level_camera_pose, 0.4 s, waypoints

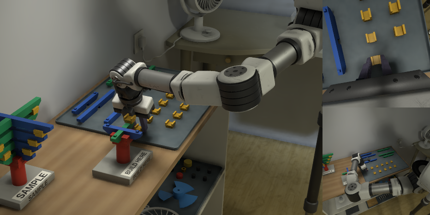R -62 793 1409, 15 93 34, 92 0 -39, 25. Base. Camera 814, 0 46 89, 100 -1 0
R485698602515593534592500461025 B500500500

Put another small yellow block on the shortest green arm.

R483673595515593534592500461000
